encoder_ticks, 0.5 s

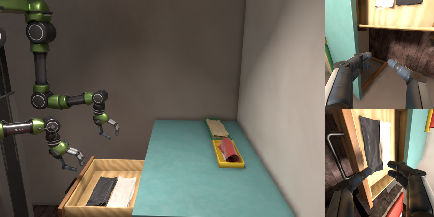R joints -36 -30 115 -3 -81 37, 337 -110 846, 71 0 -71, 71 -1 71, 36, tips 0 -27 145, 12 26 146, -12 26 147. L joints -3 -12 112 0 -108 3, 439 204 882, 53 0 -85, -85 0 -53, 36, tips 0 27 145, 12 -26 146, -12 -26 146. Torso joints 721. Base. Camera 813 -1295 1491, -5 96 -28, 100 5 -1
1635,1709,3360,2017,1122,2466,36,0,-27,145,12,26,146,-12,26,147,2011,1909,3323,2053,821,2083,36,0,27,145,12,-26,146,-12,-26,146,721,0,0,2048

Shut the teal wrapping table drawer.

1633,1708,3361,2017,1123,2467,36,0,-27,145,12,26,146,-12,26,146,2011,1907,3325,2053,820,2083,36,0,27,145,12,-26,146,-12,-26,146,721,0,0,2048
